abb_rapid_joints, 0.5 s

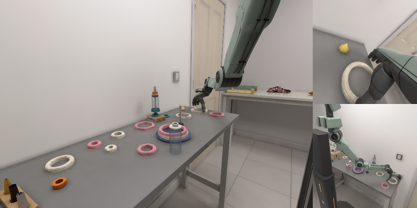R joints 53 33 55 14 -49 -22, 560 -538 22, 5 -4 -100, 81 -59 6, 115, tips 19 -33 137, 27 144 136, 5 145 137, -16 145 133. Torso joints 759. Camera -10 541 329, 68 -70 -22, -72 -70 -3
MoveAbsJ [52.8,33.0,54.7,14.1,-49.1,-22.2], vmax, fine, tool0;
g_MoveTo 115.2;
Set_thumb [19.3,-32.6,136.5];
Set_index [27.0,143.9,136.3];
Set_middle [5.2,145.0,137.1];
Set_ring [-16.2,145.1,132.7];
Set_torso [759.3];

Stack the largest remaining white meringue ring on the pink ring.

MoveAbsJ [52.8,33.4,52.8,14.5,-47.5,-22.6], vmax, fine, tool0;
Set_thumb [19.7,-31.9,136.3];
Set_index [27.0,144.8,136.4];
Set_middle [5.3,144.3,137.6];
Set_ring [-16.1,144.5,133.4];
